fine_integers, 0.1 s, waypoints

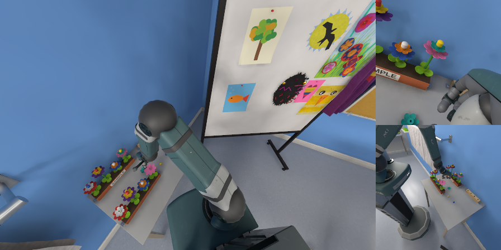R 443 311 190, -13 13 -98, 93 37 -7, 12, tips 18 28 106, 17 66 108, 6 43 74. Base. Camera 14 147 962, 64 -21 -74, -32 -95 0
44325,31121,19010,-16632,-24442,-555,1153,1761,2818,10616,1731,6596,10807,636,4345,7384,0,0,0

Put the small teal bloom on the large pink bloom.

47322,34882,13123,-15284,-25372,1676,1188,1760,2782,10686,1725,6592,10808,635,4331,7337,87,1,0
